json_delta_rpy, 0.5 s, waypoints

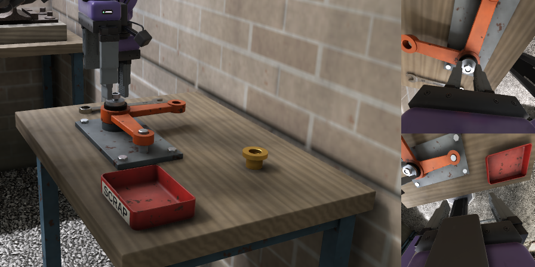R 372 -203 195, 0 0 -100, 0 -100 0, 94. L 457 -23 94, 0 0 -100, -98 -19 0, 29. Base. Camera 103 -1148 450, 42 84 -35, 90 -43 5

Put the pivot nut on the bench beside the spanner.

{"right": {"position": {"x": 0.2, "y": 0.3, "z": -0.3}}, "left": {"position": {"x": -0.2, "y": 0.5, "z": 0.4}, "rotation": {"roll": 0.0, "pitch": 0.0, "yaw": -67.2}}, "base": {"forward": -0.3, "left": 0.0, "turn_left": 0.0}}
